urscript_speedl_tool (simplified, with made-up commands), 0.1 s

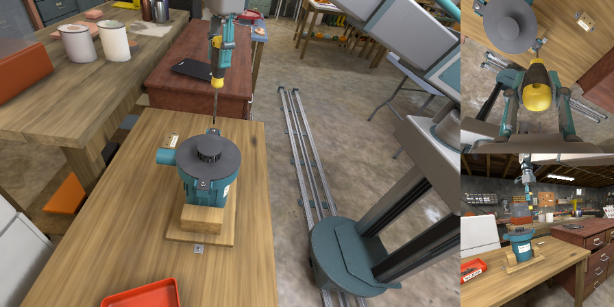R -4 183 495, -1 100 0, -53 0 85, 34. Base. Camera 607, 8 69 72, 99 -11 0

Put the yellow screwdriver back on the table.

speedl(in_tool([0.000, 0.000, 0.000, 0.00, 0.00, 0.00]), a=5)
rq_move(255)
set_base([0.000, 0.000, 0.00])
